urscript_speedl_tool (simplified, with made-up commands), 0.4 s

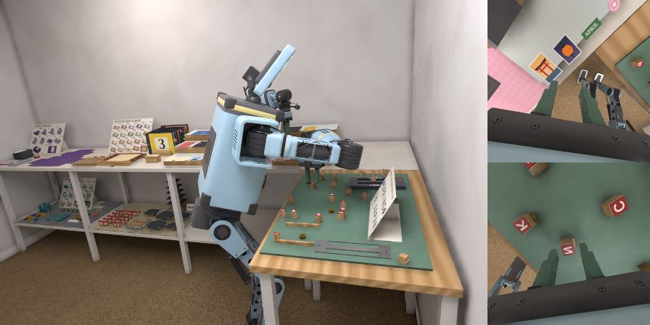R 266 583 1514, 0 100 0, 76 0 -65, 36. L 202 421 1913, 0 100 0, 19 0 -98, 36. Base. Camera 633, -3 29 96, 99 11 0

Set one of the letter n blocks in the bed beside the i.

right: speedl(in_tool([0.000, 0.001, 0.028, 0.00, 0.00, 0.00]), a=5)
right: rq_move(172)
left: speedl(in_tool([0.000, 0.000, 0.000, 0.00, 0.00, 0.00]), a=5)
left: rq_move(171)
set_base([0.000, 0.000, 0.000])
